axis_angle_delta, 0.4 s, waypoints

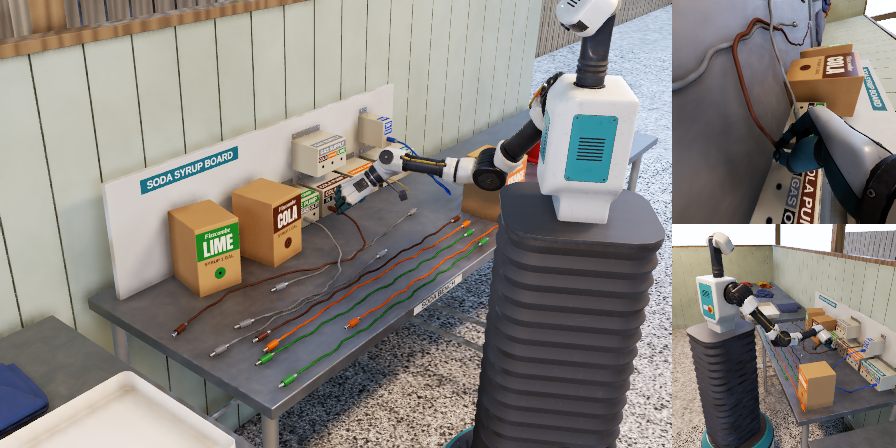R 602 -412 59, 56 -33 -76, 51 86 0, 0, tips 16 36 125, 18 54 126, 6 44 65, -10 40 58, -21 40 53. Base. Camera 307 1679 1053, 13 -89 -44, -99 -15 1

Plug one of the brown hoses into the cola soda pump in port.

position: 0.5 -0.3 0.3; rotation: -0.26 -0.96 0.13 0.1; gripper: 0.0; thumb: 0.1 1.6 -0.5; index: 0.1 -1.6 -0.6; middle: 0.0 0.1 -0.2; ring: -0.1 0.1 -0.2; little: 0.0 0.1 -0.2
base: 0.0 0.0 0.0
